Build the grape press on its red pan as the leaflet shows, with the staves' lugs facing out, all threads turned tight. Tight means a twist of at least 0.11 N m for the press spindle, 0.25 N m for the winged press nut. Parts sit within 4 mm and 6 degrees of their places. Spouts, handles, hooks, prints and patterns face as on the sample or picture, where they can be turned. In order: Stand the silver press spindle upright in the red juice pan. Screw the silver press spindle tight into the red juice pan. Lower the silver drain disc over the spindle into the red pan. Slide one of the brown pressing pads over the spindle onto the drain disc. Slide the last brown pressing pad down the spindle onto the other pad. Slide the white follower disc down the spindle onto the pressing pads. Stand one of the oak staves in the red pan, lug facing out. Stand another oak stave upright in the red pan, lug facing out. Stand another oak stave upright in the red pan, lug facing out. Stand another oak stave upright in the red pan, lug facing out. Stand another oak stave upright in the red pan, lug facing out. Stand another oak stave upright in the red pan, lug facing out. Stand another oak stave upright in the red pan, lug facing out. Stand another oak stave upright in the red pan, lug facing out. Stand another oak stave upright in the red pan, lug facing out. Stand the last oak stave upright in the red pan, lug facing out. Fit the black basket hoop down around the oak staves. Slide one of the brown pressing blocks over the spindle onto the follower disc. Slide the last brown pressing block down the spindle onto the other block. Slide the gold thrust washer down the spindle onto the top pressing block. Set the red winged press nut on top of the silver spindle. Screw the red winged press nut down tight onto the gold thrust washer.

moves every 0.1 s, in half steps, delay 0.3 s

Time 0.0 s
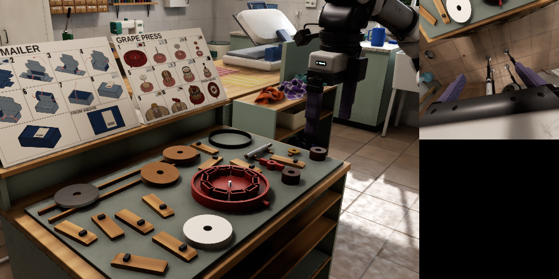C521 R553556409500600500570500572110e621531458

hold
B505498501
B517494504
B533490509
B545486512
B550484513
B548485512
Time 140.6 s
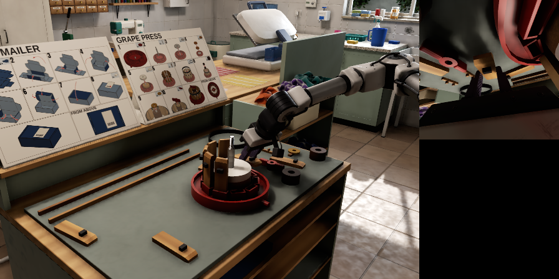C521 R529620513473587540417500444030e629552517

R497476478440542484500
R496476477438542490500
R493476478438544495500
R491474478439544499500
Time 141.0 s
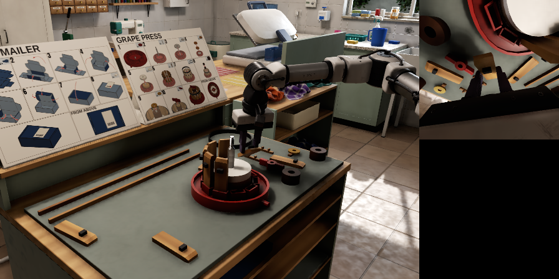C521 R529612509497600507404499473030e621552516

R489472479439542503500
R487472483440542508500
R485472482445540512500
R482478479455534513500
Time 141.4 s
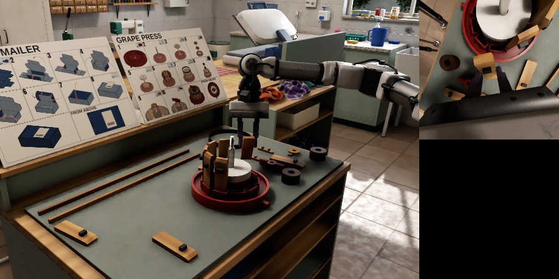C521 R528606504497593463400499505030e619560517

R482486472468524512500
R484496469481514506500
R486502469492506504500
R490504475
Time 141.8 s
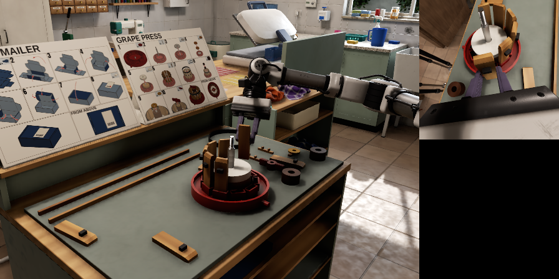C521 R524600501476571434406500533030e625572517

R493504485
hold
R499500497
hold
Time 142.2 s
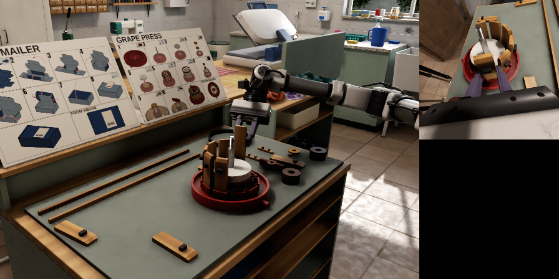C521 R521600494470564430408500539030e627576517

hold
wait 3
R500504500
R501510498498500499500
R501516498498498499500
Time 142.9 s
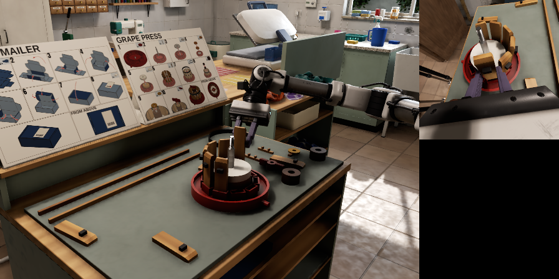C521 R521600493470564430408500539030e627576517

R499518497
R498518499
R500518500
R500522500
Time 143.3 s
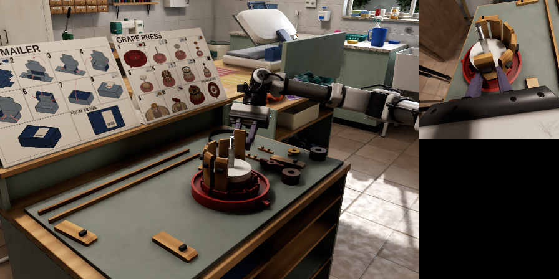C521 R521603493470564429408500539030e627577516

R500526500
R500522500
R500516500
hold
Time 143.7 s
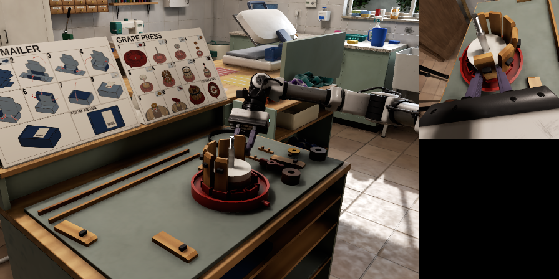C521 R521607493471564429408500538030e626579516

R500504500
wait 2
R500502500500500500510
R500502500500500500505
hold
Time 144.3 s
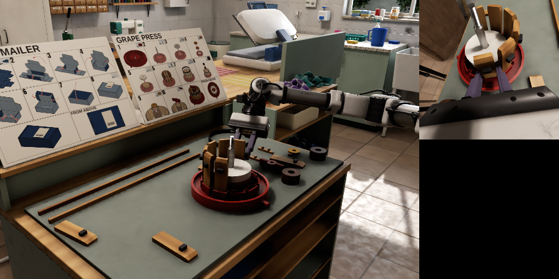C521 R521610493470563429408500539030e627581516

hold
hold
hold
hold
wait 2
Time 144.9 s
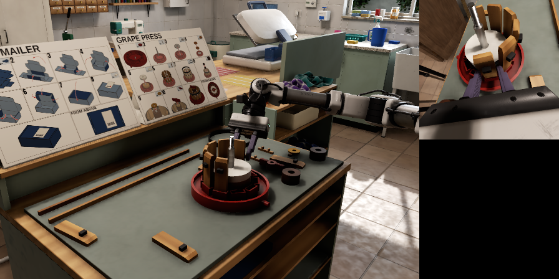C521 R521610493470564429408500539035e627581516

hold
hold
hold
R503498503
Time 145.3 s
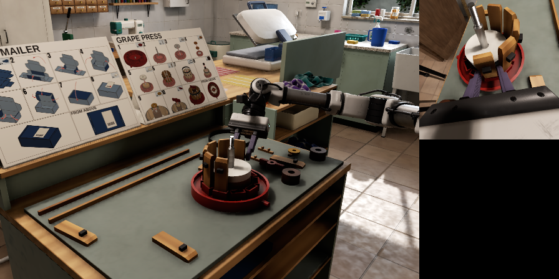C521 R521610493470564429408500539035e627581516

R505496508503498499500
R515492518507494498500
R523490523514486497508
R538492529524476492500
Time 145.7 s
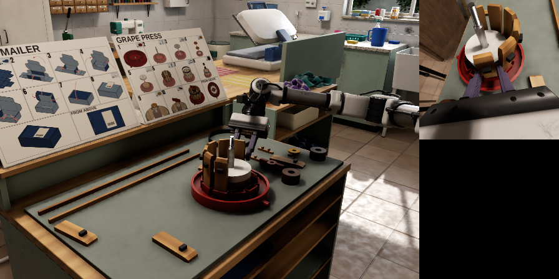C521 R521610493470564429408500538035e627581516

R549496529536468490500
R557504529546460491500
R559510530551456493500
R559514530552454498500
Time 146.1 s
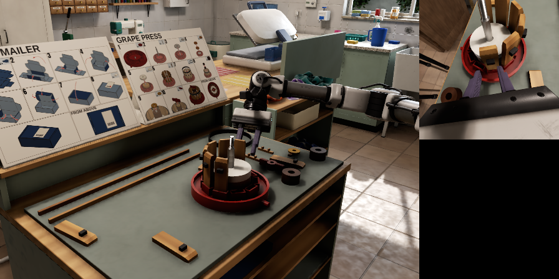C521 R526608498479572433404499529035e626575517

R559518532553454500500
R557518531553454507500
R554516532552454510500e556474497
R550516531550454514500
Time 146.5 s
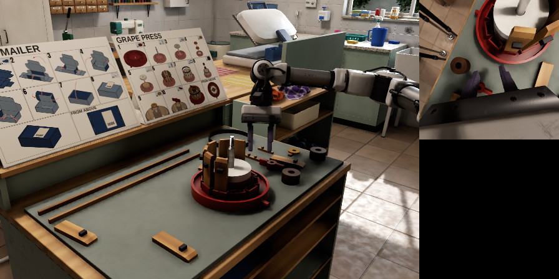C521 R539610504499591460400499498043e629563518

R548514532549454518500
R546514532547454523500
R545512529545454527500
R544510527542454532500
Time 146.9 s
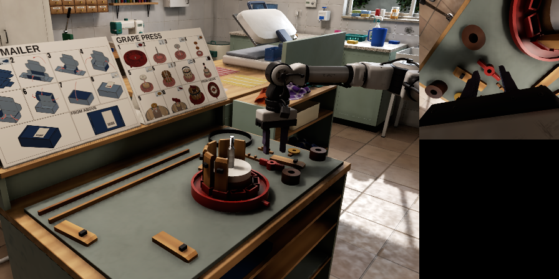C521 R550614511500600497407499464043e641557517

R542508526538456535500
R537506522533460533500
R532504516528464529500
R522504510520474522500
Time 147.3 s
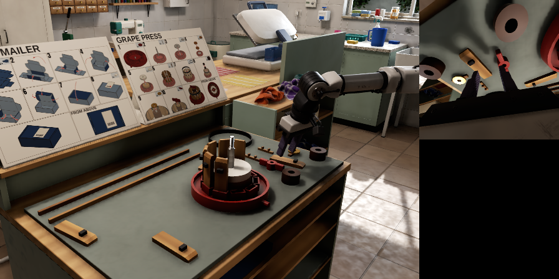C521 R560617517476594526424499435043e663558512

R512504507512484515500
R505502504
hold
R502500501500500500500
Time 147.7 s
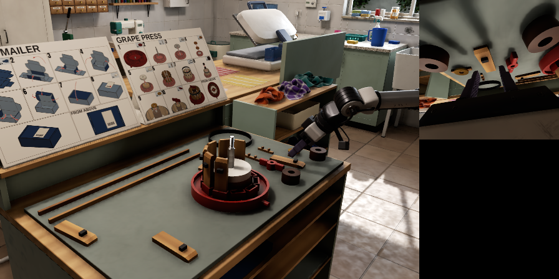C521 R567618521448578534445500416043e688568498

hold
R500500500
hold
hold
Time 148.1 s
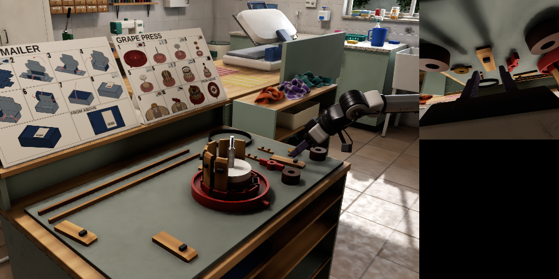C521 R567618521446577534447500415043e689568497

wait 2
R497510503
R494524504
R492534505
R490538505
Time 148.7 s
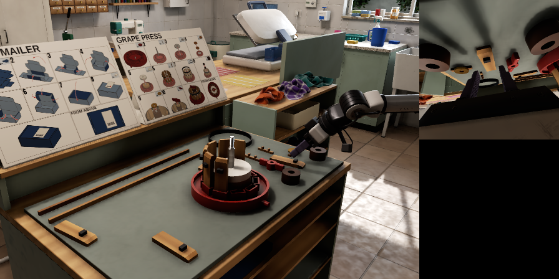C521 R567618521446577534447500415043e689568497

R492528504
R497516503
hold
hold
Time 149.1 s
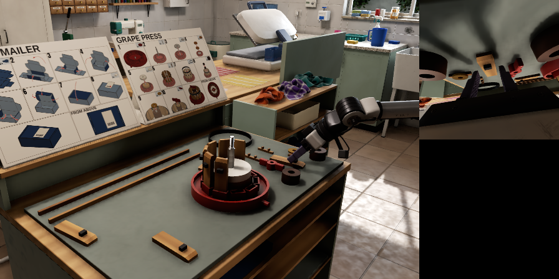C521 R565625522446577534447500415043e687574498

R500500500500500500460
R500502500500500500460
R500502500500500500460
R500500500500500500466
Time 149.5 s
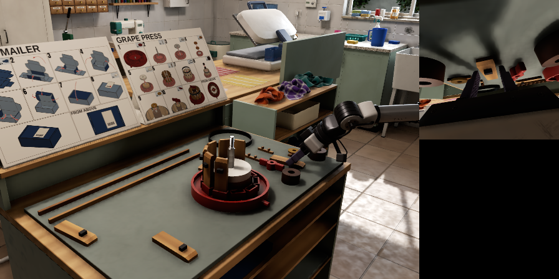C521 R565626522446577534447500415043e687574498

hold
hold
R498496499
R499488497499504497500
R494478494493514491500
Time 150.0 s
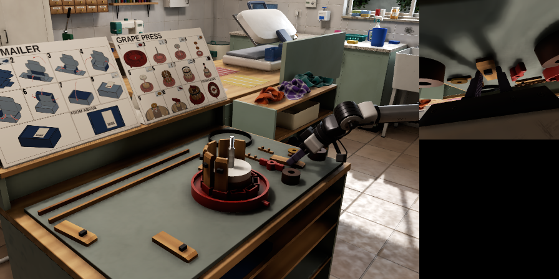C521 R565626522446577534447500415030e687575498

R490468488487526484500
R483462477478540477500
R479458469470554472500
R475456463462562469500
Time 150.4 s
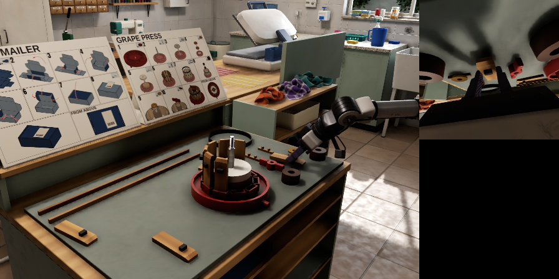C521 R564623521452581535441499419030e684573500

R471456457455566471500
R468460454451568476500e391470531
R467464452449568482500e412482519
R465468451448568490500
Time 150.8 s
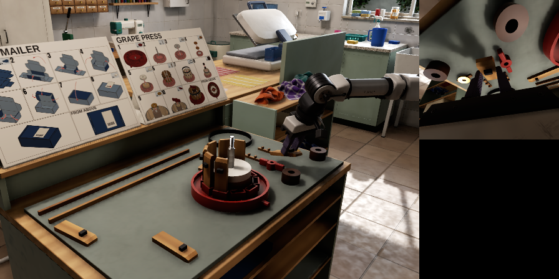C521 R560614515482595527414499449030e663563512

R461472450448568498500
R458476453447568504500
R453476453447568511500
R451476454449568518500
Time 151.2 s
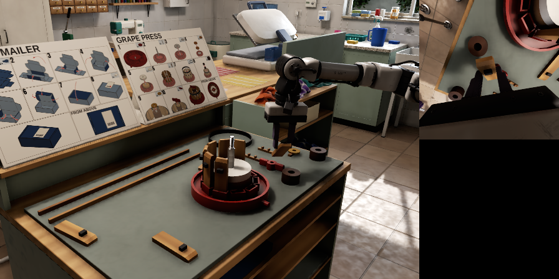C521 R552607505499600494400499497030e643559517

R450476456451568523500
R449476460456566529500
R449478464461564532500e545578480
R453484470469556531500e544572478
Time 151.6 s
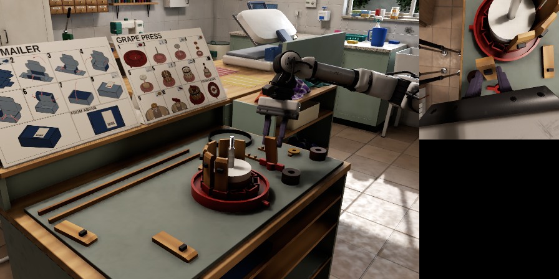C521 R542601495479590462411499546030e642568517

R463490478475546527500
R477498487485528518500
R489502494492514510500
R494504498499506504500
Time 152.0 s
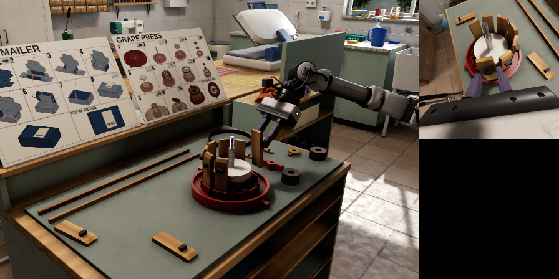C521 R532597487444571457439500579030e651582514

R498502499499504502500
hold
hold
hold
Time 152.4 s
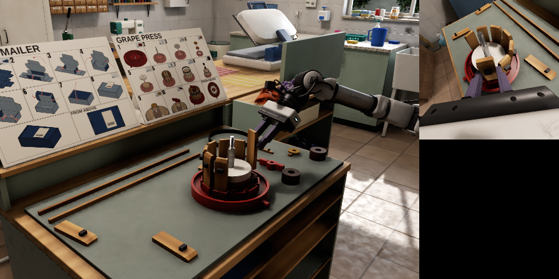C521 R530598486435564460448500585030e655588511

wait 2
R501504498
R499510497500498500500
R499516497
R499518497
R501518498
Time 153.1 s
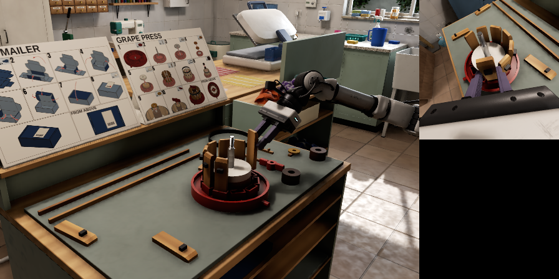C521 R530598486434564460448501586030e655588511

R501520498
R500522500
R500524500
R500522500
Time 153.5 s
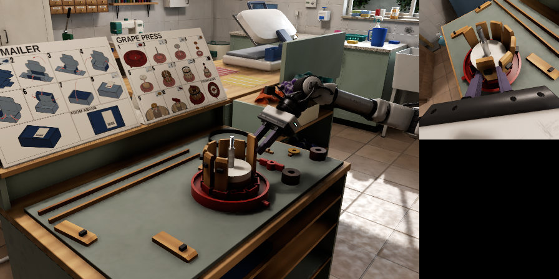C521 R530602486435564460448500585030e655590510

R500518500
hold
hold
hold
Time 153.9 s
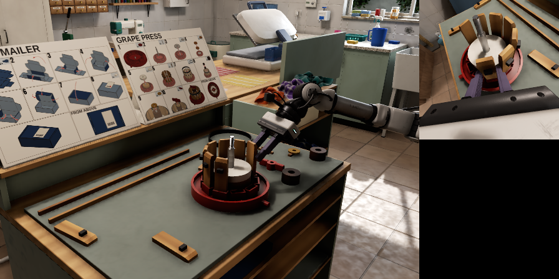C521 R530606486435564460448500585030e656592509

R500504500500498500510
R500504500500498500505
R500504500500500500500
hold
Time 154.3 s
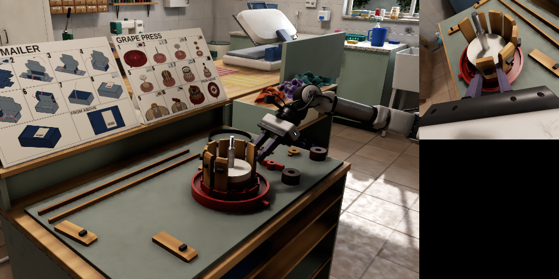C521 R530607486434564459448500585030e656593509

hold
hold
hold
hold
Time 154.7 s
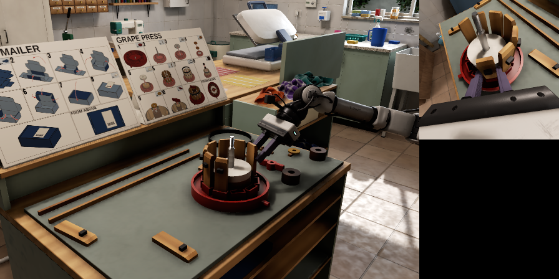C521 R530607486434563459448500585030e656593509

hold
hold
hold
R506496502
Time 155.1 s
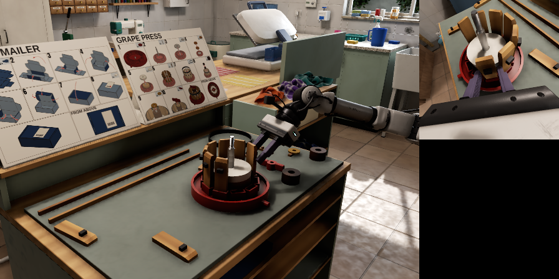C521 R530608486434563459447500585035e656593509

R511490506
R514472507
R516452504503496499508
R516434487505490493500
